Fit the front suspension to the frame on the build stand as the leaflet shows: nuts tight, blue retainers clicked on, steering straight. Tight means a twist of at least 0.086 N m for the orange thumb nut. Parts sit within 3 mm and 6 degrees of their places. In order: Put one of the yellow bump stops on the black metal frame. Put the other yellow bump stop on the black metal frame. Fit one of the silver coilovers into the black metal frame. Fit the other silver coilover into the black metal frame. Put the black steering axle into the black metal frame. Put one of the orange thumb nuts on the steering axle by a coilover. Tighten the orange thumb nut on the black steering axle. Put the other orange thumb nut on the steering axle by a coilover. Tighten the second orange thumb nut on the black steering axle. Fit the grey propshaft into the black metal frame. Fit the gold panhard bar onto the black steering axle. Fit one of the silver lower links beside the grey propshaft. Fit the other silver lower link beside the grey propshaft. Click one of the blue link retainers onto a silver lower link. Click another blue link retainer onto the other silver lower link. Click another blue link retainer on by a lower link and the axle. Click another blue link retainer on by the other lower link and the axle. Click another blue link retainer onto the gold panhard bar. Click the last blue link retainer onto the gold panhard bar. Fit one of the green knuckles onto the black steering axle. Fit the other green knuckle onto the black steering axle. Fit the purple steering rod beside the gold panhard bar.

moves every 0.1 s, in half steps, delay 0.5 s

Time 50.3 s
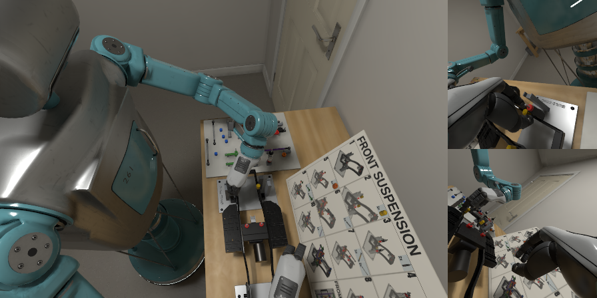C556 R535647272536582544531445578012t515533624i521560625m504560625e448648226 L504664324498600497545504589008t515469624i516437626m506456568e480633402

L501474502499494498500m500500502
L504466505499486498500
L510466511500476500500m500501501
L514470516500468500500m500501501
L517478516500462500500
L517480518500462500500
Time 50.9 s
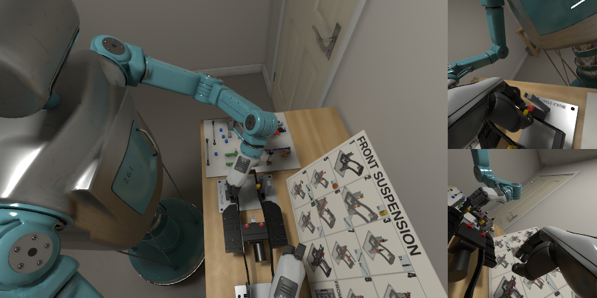C556 R535647272536582544531445578012t515533624i521560625m504560625e448648226 L504662324498600497545504589008t515469624i515437626m506455572e481633402

L518482520501462502500
L518484520501462502500
L520486519500462500500
L521486521500462500500
L519486522500460500500
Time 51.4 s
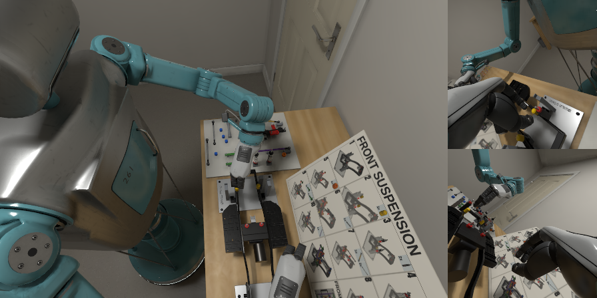C556 R535647272536582544531445578012t515533624i521560625m504560625e448648226 L507654327500600496523504597007t515469624i515437626m506456574e480631407

L519488522500460500500e493492523
L521490521502462499500
L522490523502462499500
L522490523501462502500
L522490523501462502500
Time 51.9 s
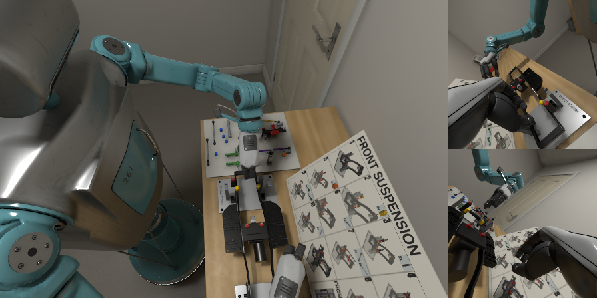C556 R535647272536582544531445578012t515533624i521560625m504560625e448648226 L512650332500600497489503599007t515469624i515438626m506456574e478631414

L521490521500462500500
L521492521500462500500
L521494521500462500500
L520494524503462501500
L519494522503462501500
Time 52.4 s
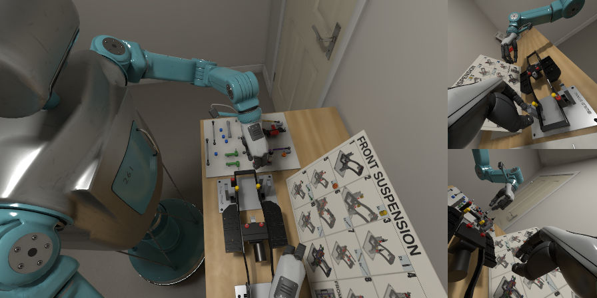C556 R535647272536582544531445578012t515533624i521560625m504560625e448648226 L518647338501600498454503589007t515469624i515438626m506456574e476629418

L521496521500462500500
L521498521500460500500
L521498521501460502500
L520498519503462501500
L520500519502462499500
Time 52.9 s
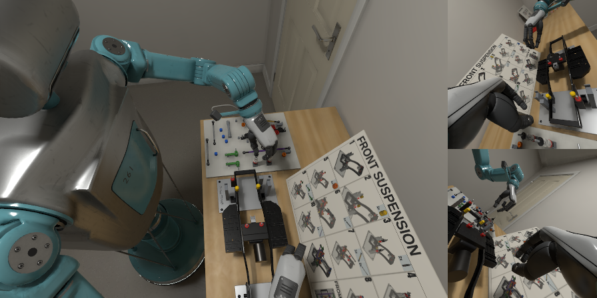C556 R535647272536582544531445578012t515533624i521560625m504560625e448648226 L523645344501600498426502568007t515469624i515438626m506456574e476629419

L518504520500462500500
L516506519500462500500
L514512516501464502500
L512520512501466502500
L511524508500476500500
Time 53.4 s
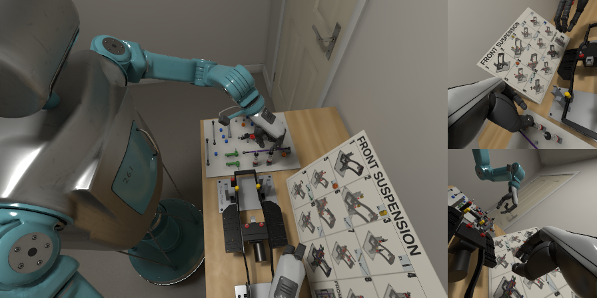C556 R535647272536582544531445578012t515533624i521560625m504560625e448648226 L529644349500600499407501538007t515469624i515438626m506456574e477629418

L504526505502488499500
L501522502
hold
hold
L500500500
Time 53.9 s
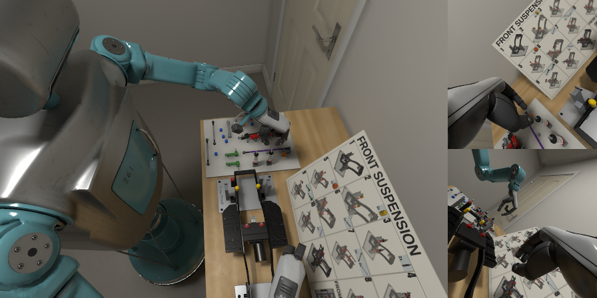C556 R535647272536582544531445578012t515533624i521560625m504560625e448648226 L533647354500600499400500505007t515469624i515438626m506456574e478631414

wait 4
L500520500t500503500i500497500
L500540500
L500546500
L500540500500502500500
L500530500
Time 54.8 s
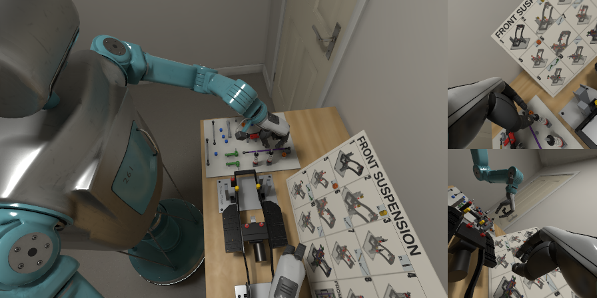C556 R535647272536582544531445578012t515533624i521560625m504560625e448648226 L533651354500600500400500499007t515469624i515438626m506456574e477633413

L500520500
L500510500
hold
hold
hold
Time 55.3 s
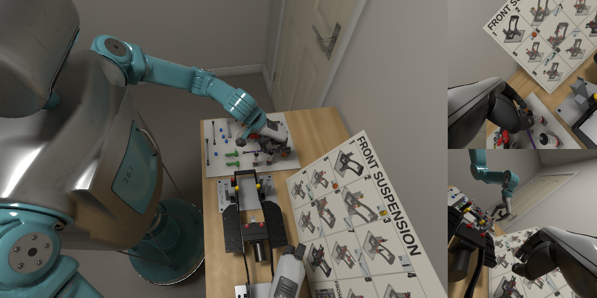C556 R535647272536582544531445578012t515533624i521560625m504560625e448648226 L534659354500600500400500500011t515472624i516435626m506456574e474636414

Lt500494500i500506500
hold
Li500506500
Lt500496500i501507500
Lt500498499i501504499
Lt500494498i501507497m500500497
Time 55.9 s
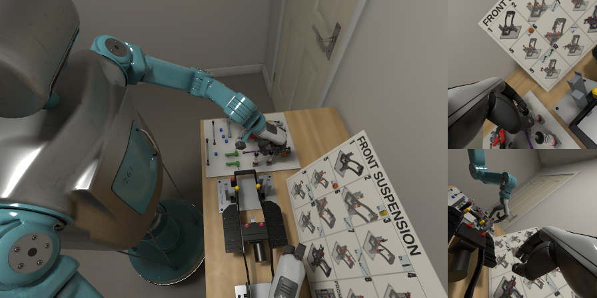C556 R535647272536582544531445578012t515533624i521560625m504560625e448648226 L533662354500600500400500500011t515472624i516435626m506456574e473637414

hold
Lt501491498i501507498m500500497
Lm500500497
Lm500500497
hold
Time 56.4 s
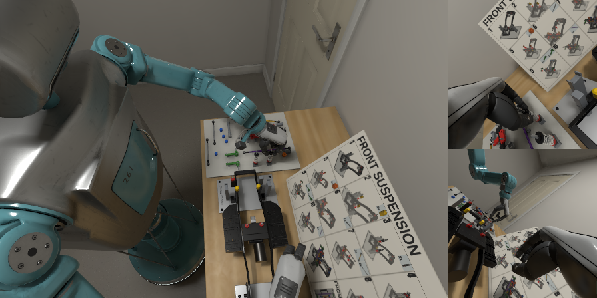C556 R535647272536582544531445578012t515533624i521560625m504560625e448648226 L533662354500600500400500500004t515468625i516441626m506456574e473637414

Li501508498m500500497
L500490500
L500482500
L500476500t501493498m500500498
L500474500
L500474500
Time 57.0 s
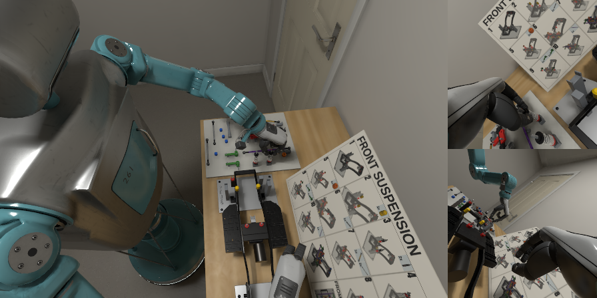C556 R535647272536582544531445578012t515533624i521560625m504560625e448648226 L533662354500600500400500500003t515466624i516441626m506456569e473637414

L500478500
L500486500
hold
hold
hold
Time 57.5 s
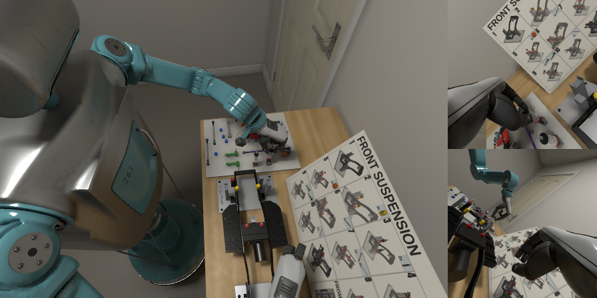C556 R535647272536582544531445578012t515533624i521560625m504560625e448648226 L534658354500600500400500500003t515467624i516441626m507456566e474635414

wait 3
L498484496500506500500
L497468493500514500500e512480507
L496462486499526498500
L495466480499534498500
L494468474499538498500
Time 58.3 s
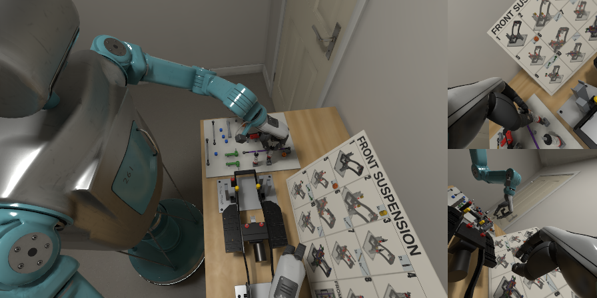C556 R535647272536582544531445578012t515533624i521560625m504560625e448648226 L533655354500600500400500500003t515467624i516441626m507456565e475634414

L493470472500538500500
L492474473498538501500
L493476472497538499500
L493478472499538498500
L493480470499538498500
